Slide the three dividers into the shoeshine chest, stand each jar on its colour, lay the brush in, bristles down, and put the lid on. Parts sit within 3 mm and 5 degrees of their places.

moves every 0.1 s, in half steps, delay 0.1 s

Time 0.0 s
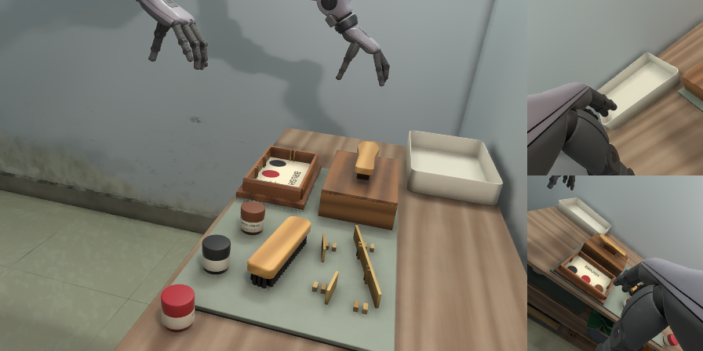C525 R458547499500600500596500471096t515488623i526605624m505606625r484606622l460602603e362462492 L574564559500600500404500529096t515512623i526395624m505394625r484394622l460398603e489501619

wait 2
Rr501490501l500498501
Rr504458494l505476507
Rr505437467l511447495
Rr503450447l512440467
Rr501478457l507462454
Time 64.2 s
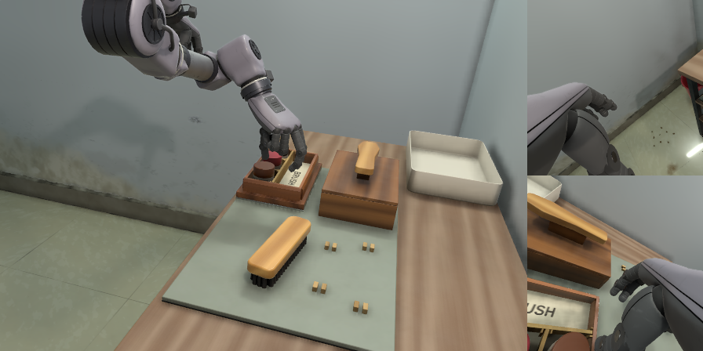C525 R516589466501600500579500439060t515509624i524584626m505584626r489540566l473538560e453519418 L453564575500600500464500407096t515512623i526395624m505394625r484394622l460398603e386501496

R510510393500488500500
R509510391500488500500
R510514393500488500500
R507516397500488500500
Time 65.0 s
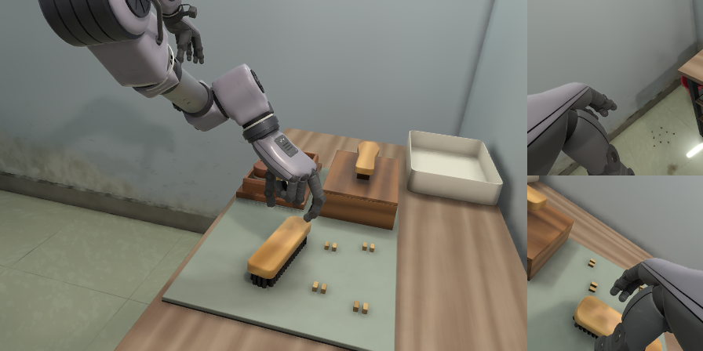C525 R519595426501600500588499453061t515509624i524585626m505584626r489540566l473538560e456508379 L453564575500600500464500407096t515512623i526395624m505394625r484394622l460398603e386501496

R501510486
hold
hold
hold
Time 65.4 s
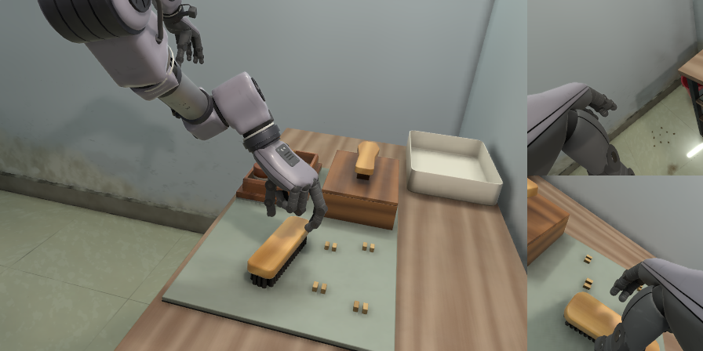C525 R519597423500600500589500454061t515509624i524585626m505584626r489540566l473538560e457507377 L453564576500600500464500407096t515512623i526395624m505394625r484394622l460398603e386501496

R500514500
R502528501t500502500i500499500m500498500
R502534501t500505500i500496500m500495500
R502528501t500505500m500495500
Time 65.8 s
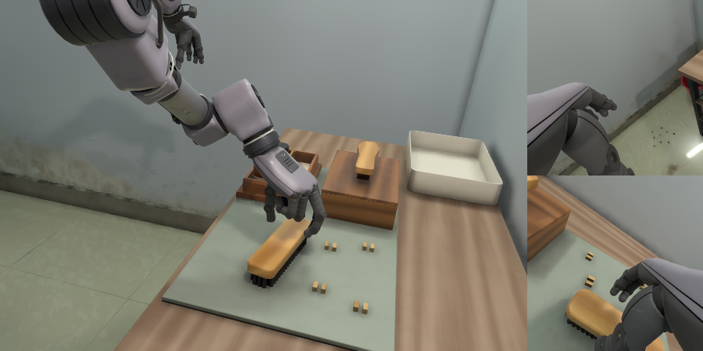C525 R519601423500600500589500454059t515510624i524584626m505583626r489540566l473538560e456508379 L453564575500600500464500407096t515512623i526395624m505394625r484394622l460398603e386501496

R498518499t500505500i500496500m500494500
Rt500504500i500495500m500494500
Rt500504500i500495500m500494500
Rt500504500i500495500m500500499
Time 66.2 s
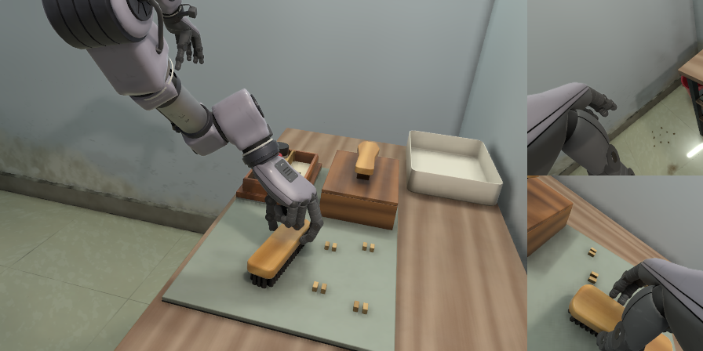C525 R519604423500600500589500454048t515515624i523578626m505577626r489540566l473538560e456509381 L453564575500600500464500407096t515512623i526395624m505394625r484394622l460398603e386501496

Rt500499500i499494500
Rt500501500i500499500m500498500
Rt501514498i499493499m500491499r500500498l500500499
R500498500t502528494i499488497m500486496r500500497l500500497
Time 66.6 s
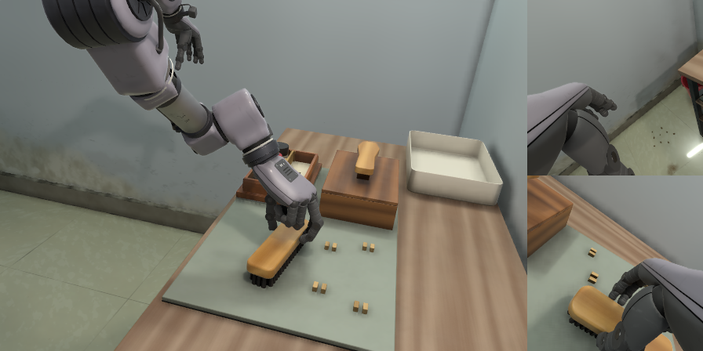C525 R519604423500600500589500454047t515514625i523575626m505576625r489540566l473538560e456509381 L453564575500600500464500407096t515512623i526395624m505394625r484394622l460398603e386501496

R500490500t503536490i499483496m500483494
R500480500r500500497
R500470500t503536489i499482495m500482494r500500497l500500498
R500462500i499482496l500500498
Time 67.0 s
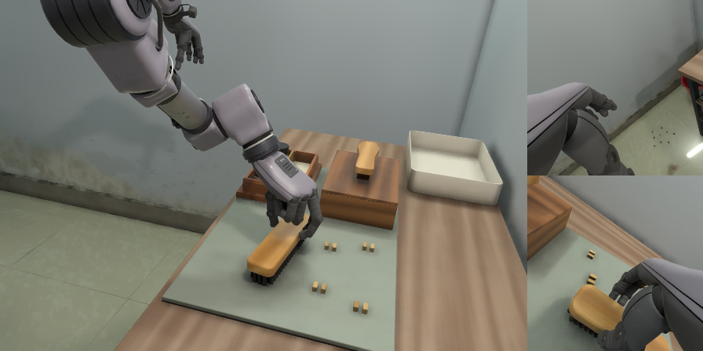C525 R519601423500600500589500454043t514517624i523574625m505574625r489540562l473538557e456509380 L453564576500600500464500407096t515512623i526395624m505394625r484394622l460398603e386501496

R501456498r500500497l500500498
R503454500t504535490l500500498
R500464500
R499474502r500501498l500501498
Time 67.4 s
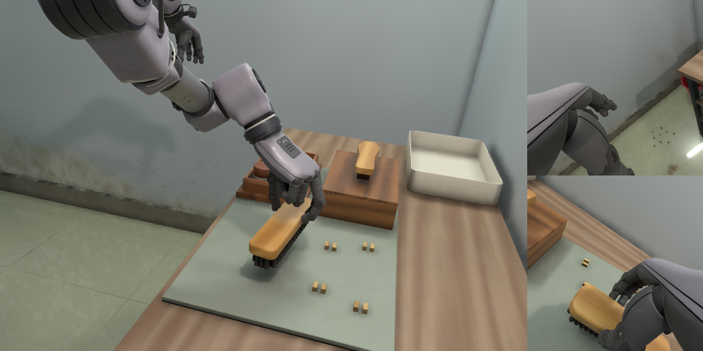C525 R519592423500600500589500454043t514517624i523574625m505575625r489540559l473538554e457506375 L453564575500600500464500407096t515512623i526395624m505394625r484394622l460398603e386501496

R500488500
hold
Rr500501498l500501499
hold
R500498503
R502496517500498500500
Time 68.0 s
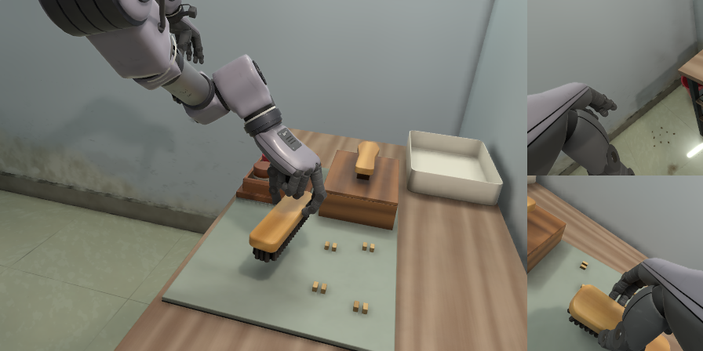C525 R519590423500600500589500454043t514517624i523574625m505575625r488542556l472539552e458504373 L453564576500600500464500407096t515512623i526395624m505394625r484394622l460398603e386501496

R506494535
R510490561500496500500
R512488583497494500500t505535490r500501500l500501499
R512490598497494500500
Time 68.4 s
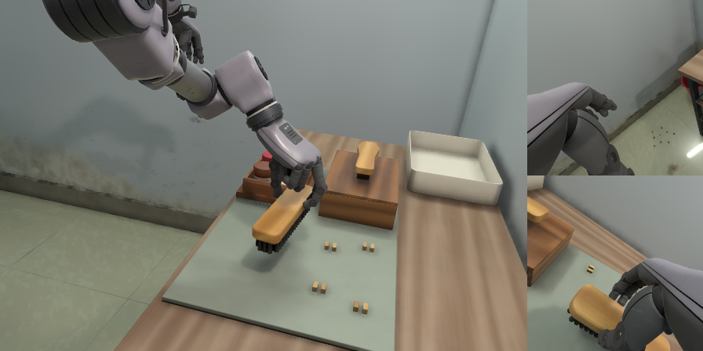C525 R520589430500600500589500455043t514517624i523574625m505575625r488542556l472539552e458507378 L453564575500600500464500407096t515512623i526395624m505394625r484394622l460398603e386501496

R514490605499494502500
R514490605499494502500
R516490604498494499500
R515490608498494499500
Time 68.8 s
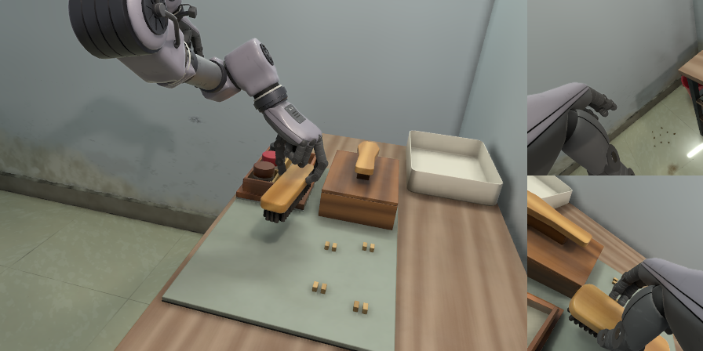C525 R523587451499600498591500459043t515517624i523574625m505574625r488543556l472540551e458515395 L453563576500600500464500407096t515512623i526395624m505394625r484394622l460398603e386501496

R516490606500494500500
R517492608499494502500
R516494606499494502500
R514498605499494502500
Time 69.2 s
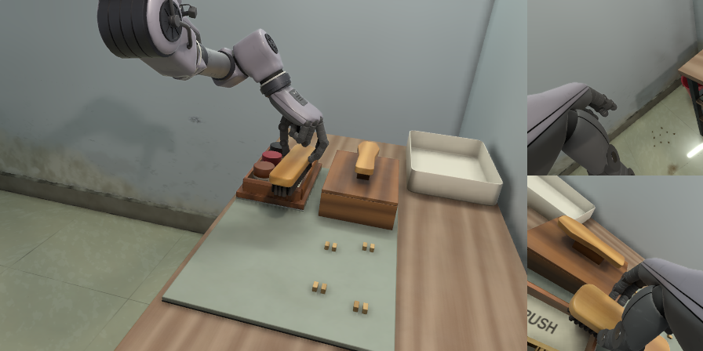C525 R526585473499600497593500463043t515517624i523574625m505574625r488543556l472540551e460519417 L453564575500600500464500407096t515512623i526395624m505394625r484394622l460398603e386501496

R514504602500494500500
R513514594498492499500
R511524577
R507536543500496500500
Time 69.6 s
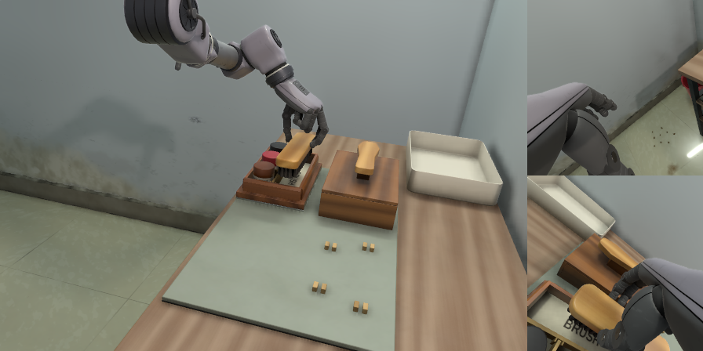C525 R529587495499600496595499468043t515517624i523574625m505574625r488543556l472540551e463516438 L453564576500600500464500407096t515512623i526395624m505394625r484394622l460398603e386501496

R502544520
R500544503500498500500
R500538500
R500528500
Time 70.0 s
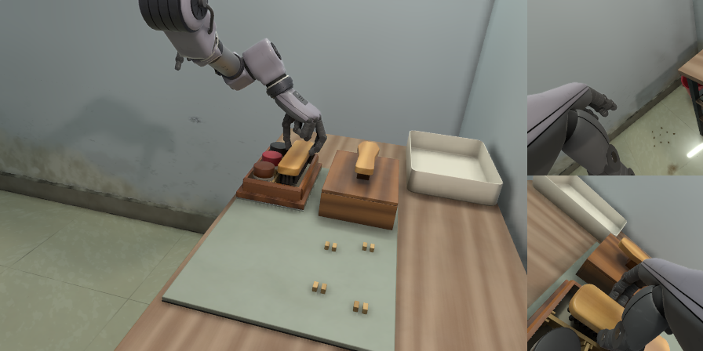C525 R530595501499600496595499470043t515517624i523574625m505574625r488543556l472540551e465513448 L453564575500600500464500407096t515512623i526395624m505394625r484394622l460398603e386501496

R500518500
R500510500
hold
hold
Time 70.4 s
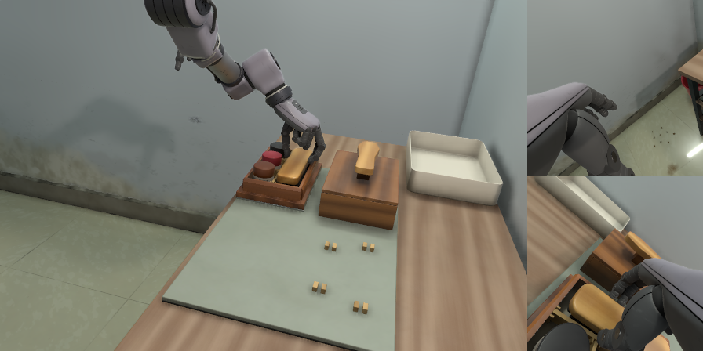C525 R530599501499600496595499470043t515517625i523574625m505574625r488543556l472540551e466512451 L453564575500600500464500407096t515512623i526395624m505394625r484394622l460398603e386501496

hold
R501496498500498500500
R501494498
R502500497500498500500
R501504498
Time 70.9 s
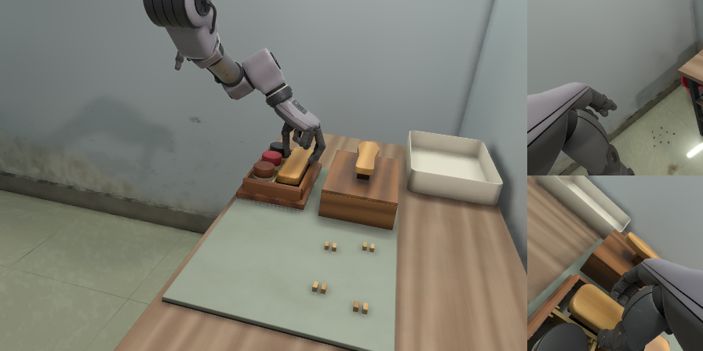C525 R530599501499600496596499471043t515517624i523574625m505574625r488543556l472540551e466512450 L453564575500600500464500407096t515512623i526395624m505394625r484394622l460398603e386501496

R501504498500498500500
hold
hold
hold
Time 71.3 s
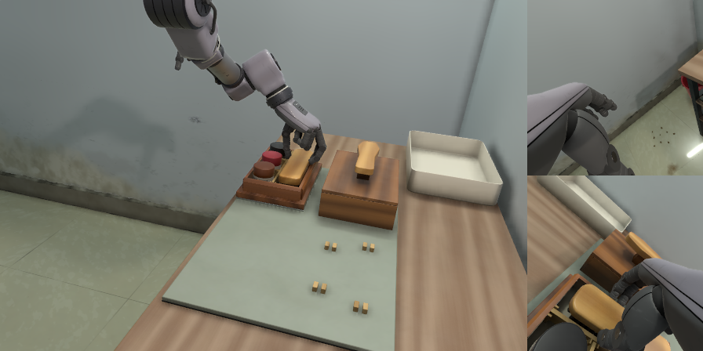C525 R530600500500600496596499472043t515517624i523574625m505574625r488543556l472540551e466512450 L453564576500600500464500407096t515512623i526395624m505394625r484394622l460398603e386501496

hold
Rt502527493i499487497m500486496
Rt500509499i500495499m500495499
Rt500499500i500501500m500501500
hold
Ri500501500m500501500
Rt501500500i500501500
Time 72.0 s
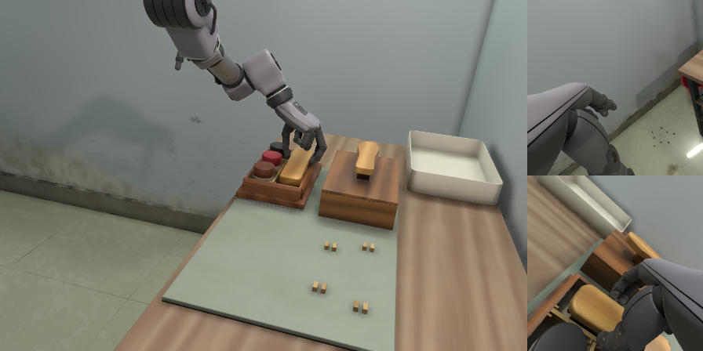C525 R530600500500600496596499472047t515514625i523577625m505577626r488543556l472540551e466512450 L453564575500600500464500407096t515512623i526395624m505394625r484394622l460398603e386501496

Rt500498500i500503500m500502500
Rt500494500i501506500m500506500r500499503l500499502
Rt500496500i500505500m500506500r500499505l501498505
R500498500t500499500i500502500m500503500r500499505l501497506
R500482500r500499505l500498505
R505464497t500503500i500498500m500498500r500498506l500499504
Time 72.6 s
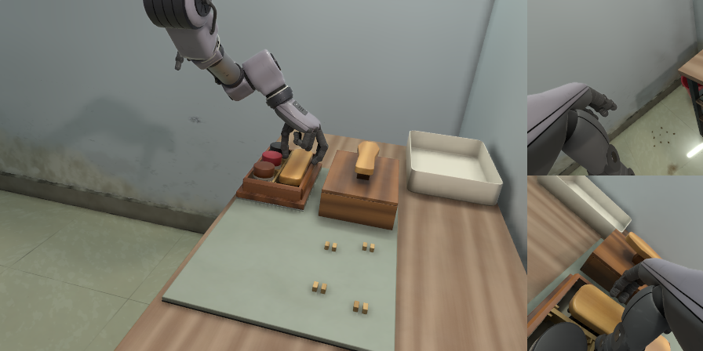C525 R530599500500600496596499472057t515510625i524582626m505582626r488542560l473538555e466512450 L453564576500600500464500407096t515512623i526395624m505394625r484394622l460398603e386501496

R525446484502500501500t500504500
R549436470503500500500t500510499i500496500m500495499r500500501l500501500
R570440456t500501500i500499500m500499500r500500501l500500501
R579450450503500500500l500500501
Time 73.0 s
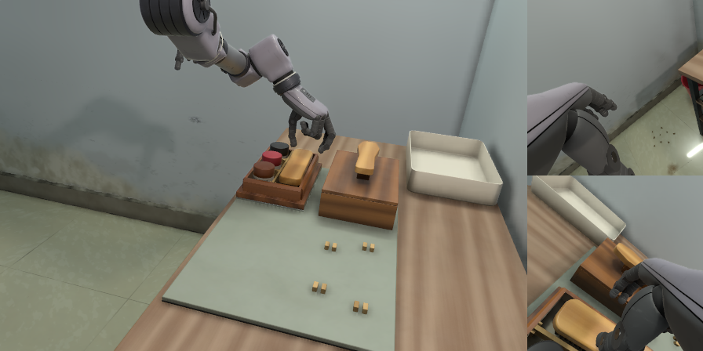C525 R535589497500600497596500472049t515515624i523579626m505580625r489540566l473537559e467515442 L453564576500600500464500407096t515512623i526395624m505394625r484394622l460398603e386501496

R587460447i500501500
R589470445503500500500
R581484452
R568496459
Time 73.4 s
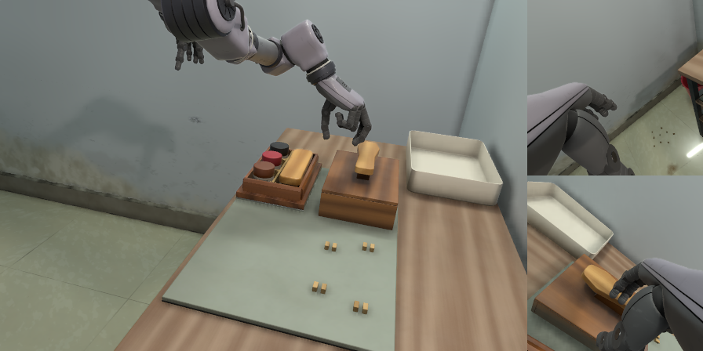C525 R553581487500600499596500472050t515514625i523579626m505580626r489540566l473537560e478513432 L453564575500600500464500407096t515512623i526395624m505394625r484394622l460398603e386501496

R546506470
R529510482
R513510493
R504504498501502498500
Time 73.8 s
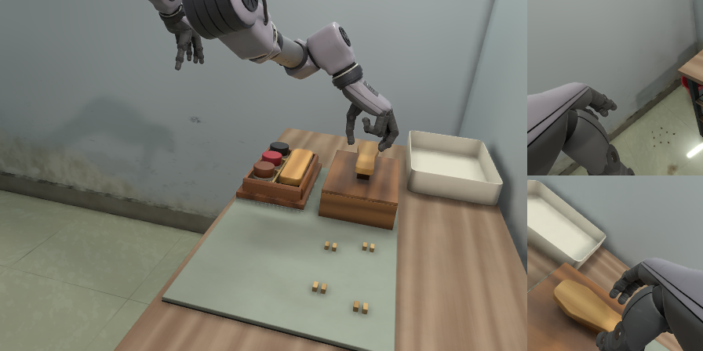C525 R563581480500600500596500472051t515514625i523579626m505580626r489540566l473537560e485511429 L453564575500600500464500407096t515512623i526395624m505394625r484394622l460398603e386501496

hold
R498500499500500500500
R500500500
hold
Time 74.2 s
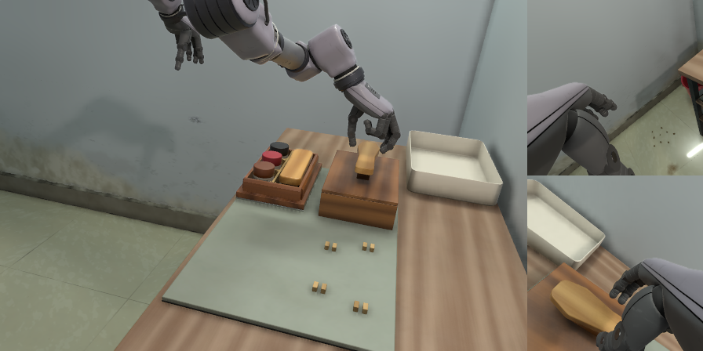C525 R564582480500600500596500472051t515514625i523579626m505580626r489540566l473537560e486511429 L453564575500600500464500407096t515512623i526395624m505394625r484394622l460398603e386501496

R500502500
R502514501
R502528501t500502500i500498500m500498500
R502532501t500506500i500495500m500494500
R500528500
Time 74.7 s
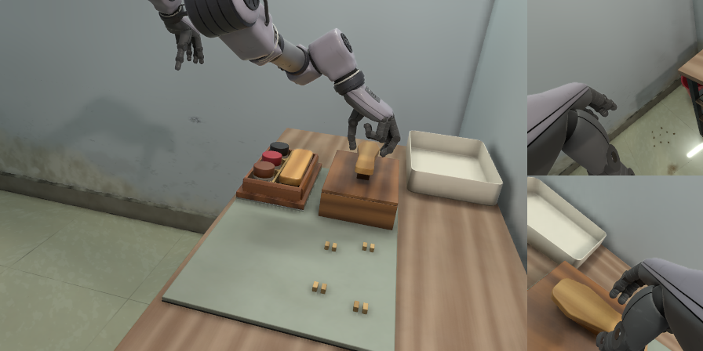C525 R564585480500600500596500471050t515514625i523579626m505579626r489540566l473537560e486511431 L453564576500600500464500407096t515512623i526395624m505394625r484394622l460398603e386501496

R500516500t500505500i499495500m500494500
Rt500501500i500499500m500499500
Rt501513498i499493499m500494498r500500498l500500499
Rt502526493i499488497m500488496r500500497l500500497
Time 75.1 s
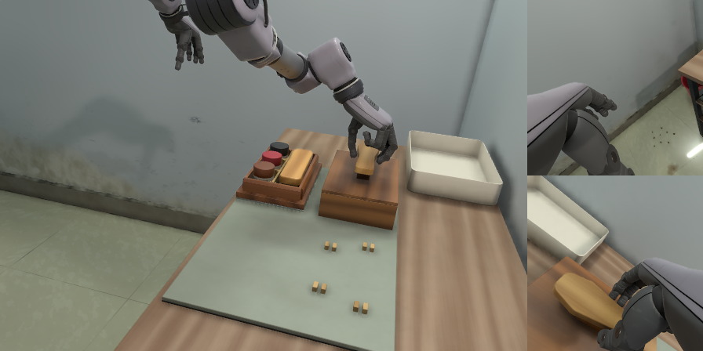C525 R565588480500600500596500472043t515517625i523575626m505574626r489540566l473537560e486510434 L453564575500600500464500407096t515512623i526395624m505394625r484394622l460398603e386501496

Rt503535489i499483496m500484494r500500497
Rr500500497l500500497
Rt503534489i499481496m500482494r500500497l500500498
Rr500500497l500500498
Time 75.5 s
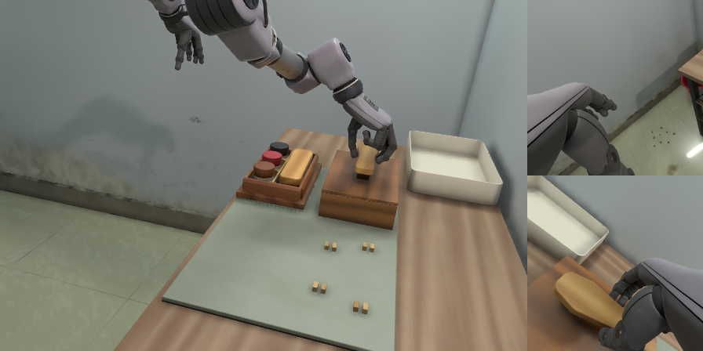C525 R564588480500600500596500472039t515520624i523574625m505574625r489540563l473537557e485510434 L453564576500600500464500407096t515512623i526395624m505394625r484394622l460398603e386501496

Rt504534489r500500497l500500498
hold
R500490500r500501497l500501498
R500476500
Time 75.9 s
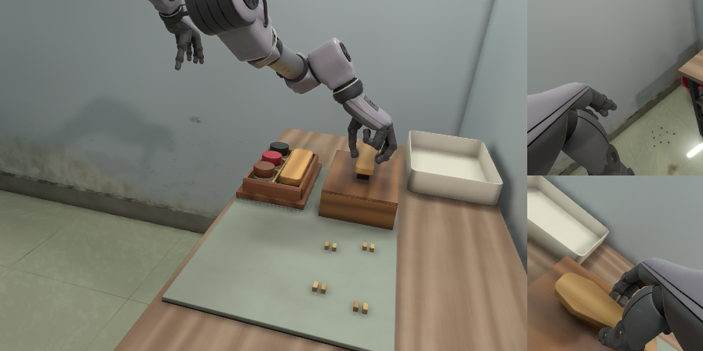C525 R564588480500600500596500471039t515520624i523574625m505573625r489540559l473537554e485510433 L453564576500600500464500407096t515512623i526395624m505394625r484394622l460398603e386501496

R502456501
R506436502r500501499l500501498
R506422502
R503424502
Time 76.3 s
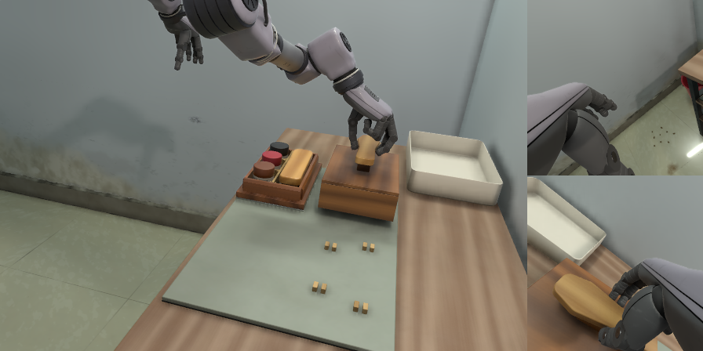C525 R564582480500600500596500471039t515520624i523574626m505573625r488541557l473539552e486511429 L453564575500600500464500407096t515512623i526395624m505394625r484394622l460398603e386501496

R503440502r500501499l500501499
R502460501
R502478501
R502488501
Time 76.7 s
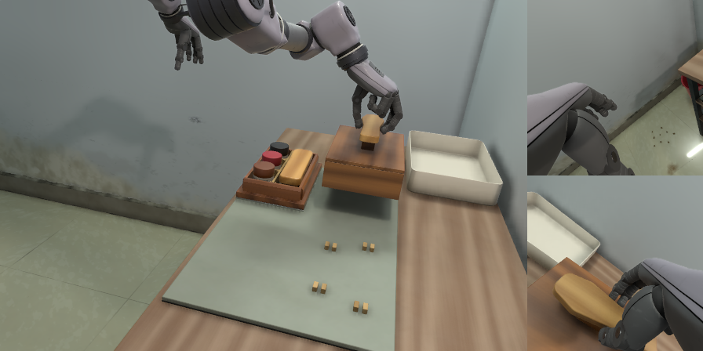C525 R564570480500600500596500471039t515520625i523574626m505573625r488542556l472540551e488510424 L453564575500600500464500407096t515512623i526395624m505394625r484394622l460398603e386501496

hold
hold
R499492502500494500500
R495492503500488500500
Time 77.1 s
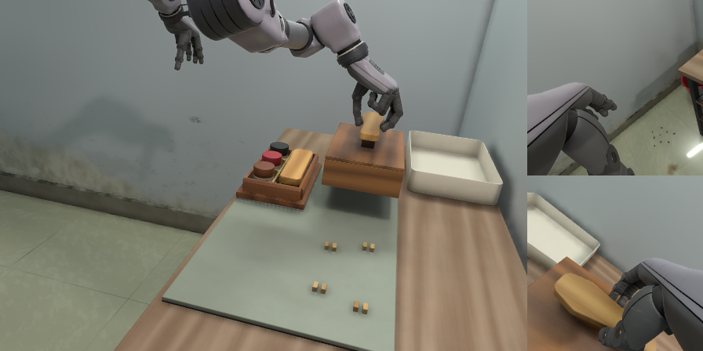C525 R564570480500600500596500472039t515520625i523574626m505573625r488543556l472540550e488510424 L453564575500600500464500407096t515512623i526395624m505394625r484394622l460398603e386501496

R491492505501478498500
R487492507501470498500
R482490506500464500500
R481490508500462500500
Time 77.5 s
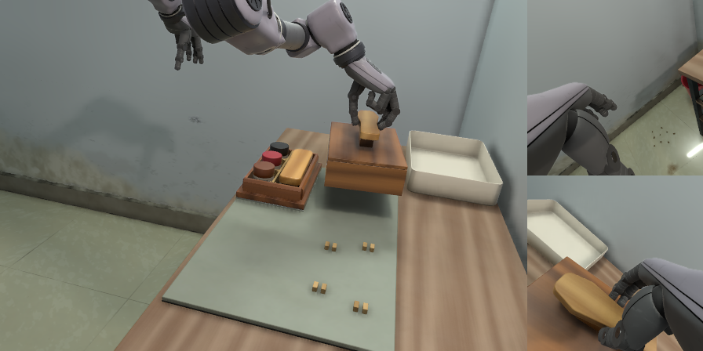C525 R562569481500600500599500486039t515519625i523574626m505573625r488543556l472540550e487511419 L453564575500600500464500407096t515512623i526395624m505394625r484394622l460398603e386501496

R481490508500460500500
R481490508500460500500
R481490508502462501500
R481490508502462501500
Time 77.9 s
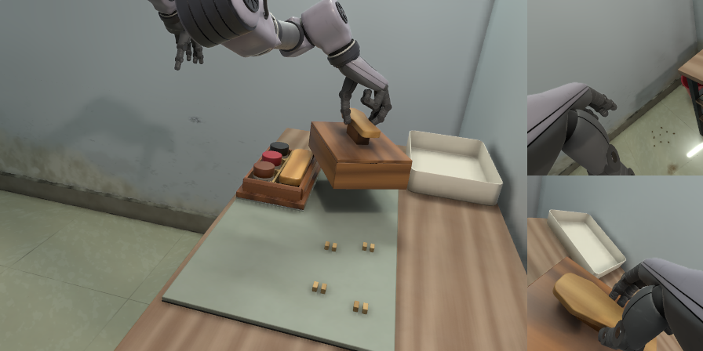C525 R557568482500600500599500514039t515519625i523574626m505573625r488543556l472540550e486511412 L453564575500600500464500407096t515512623i526395624m505394625r484394622l460398603e386501496

R481490508500460500500
R481490508500462500500
R481490508502462501500
R481490508502462501500
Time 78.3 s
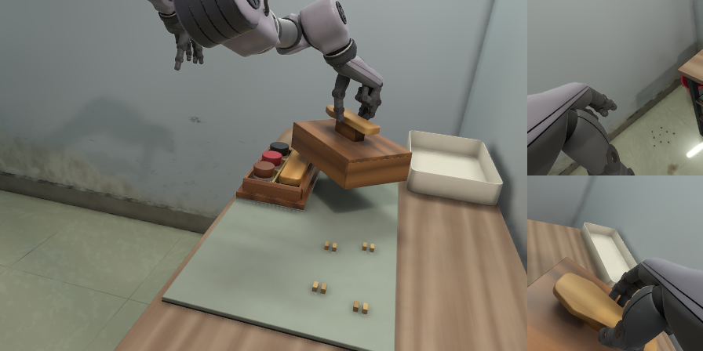C525 R553568484500600500591500541039t515519625i523574626m505573625r488543556l472540550e486510405 L453564575500600500464500407096t515512623i526395624m505394625r484394622l460398603e386501496

R481490508500462500500
R480490510500462500500
R479492507500462500500
R481490508502462501500
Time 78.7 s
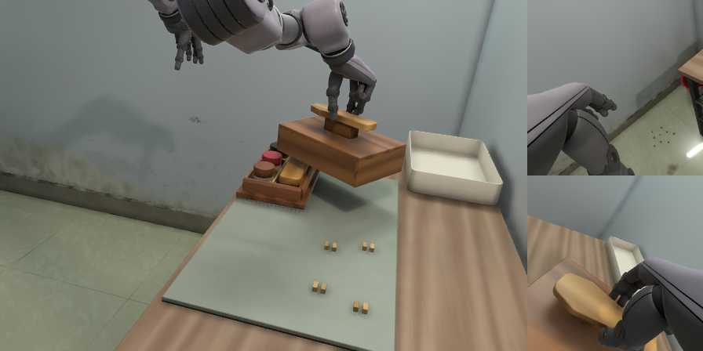C525 R548567485500600500576500565039t515519625i523574626m505573625r488543556l472540550e488508400 L453564575500600500464500407096t515512623i526395624m505394625r484394622l460398603e386501496

R481492508502462501500
R481490508500462500500
R481490508500460500500
R481490508502462501500
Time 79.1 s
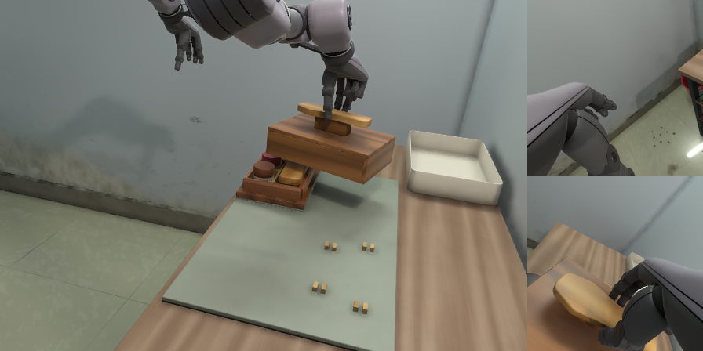C525 R544567487500600500555500583039t515519625i523574626m505573625r488543556l472540550e490505397 L453564575500600500464500407096t515512623i526395624m505394625r484394622l460398603e386501496

R481490508502462501500
R479492507500462500500
R481492508500462500500
R481490508500462500500
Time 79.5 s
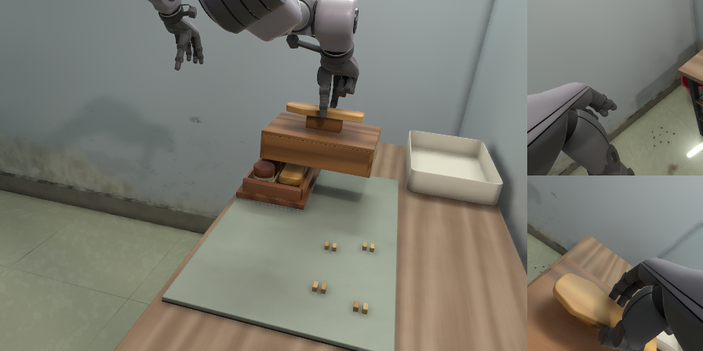C525 R539566488500600500530500595039t515519625i523574626m505573625r488543556l472540550e494503395 L453564575500600500464500407096t515512623i526395624m505394625r484394622l460398603e386501496

R481490508500462500500
R481490508500462500500
R483492509502462501500
R483492509500460503500
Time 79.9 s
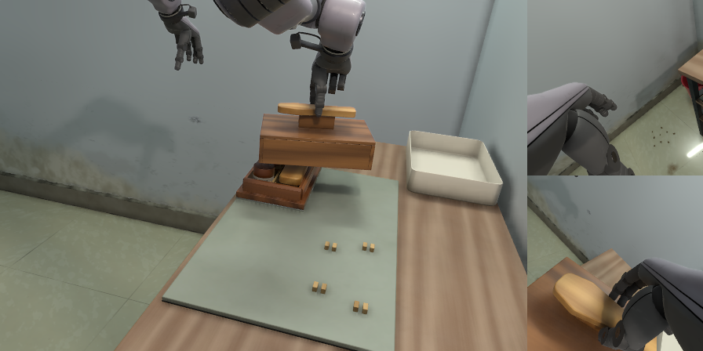C525 R535566490500600500503500600039t515519625i523574626m505573625r488543556l472540550e497501396 L453564575500600500464500407096t515512623i526395624m505394625r484394622l460398603e386501496

R482494506499460502500
R482492506500462500500
R482494506500462500500
R484494508500462500500
